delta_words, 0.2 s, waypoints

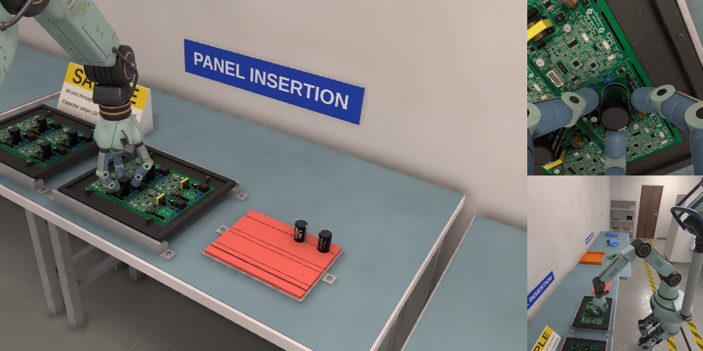R -263 620 939, 1 100 -1, -100 1 7, 31, tips 0 -23 147, 21 12 147, -20 12 146. Base. Camera 682, 2 54 84, 100 -4 0

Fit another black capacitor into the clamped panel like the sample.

R right 33 up 22 near 11 open 4t500498500i502501500m498501500 B500500500
